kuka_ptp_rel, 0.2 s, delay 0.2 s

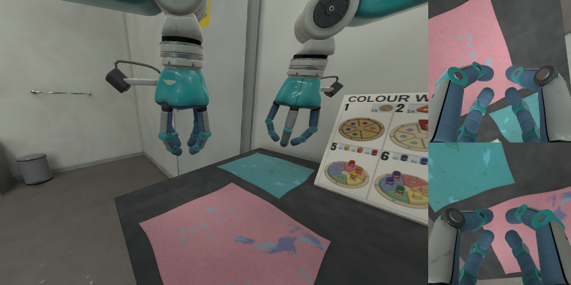R joints 101 60 -90 110 94 -71 -76, 476 -189 163, 20 3 -98, -82 55 -15, 23, tips 0 -18 123, 18 0 123, 0 18 123, -18 0 123. L joints 101 32 -80 102 -90 86 148, 430 31 165, 20 6 -98, 53 83 16, 23, tips 0 18 123, 18 0 123, 0 -18 123, -18 0 124. Torso joints 401. Base. Camera 172 -6 241, 96 -6 -27, -7 -100 0

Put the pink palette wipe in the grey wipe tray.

R: PTP_REL {A1 -0.01, A2 -0.51, A3 -0.03, A4 -0.61, A5 0.09, A6 -0.11, A7 -0.14}
R: GRIP(23.2)
L: PTP_REL {A1 -0.23, A2 0.26, A3 -0.03, A4 -0.12, A5 -0.05, A6 -0.16, A7 -0.41}
L: GRIP(22.8)
SET_base({forward 1.1, left 2.3, turn_left -2.19})
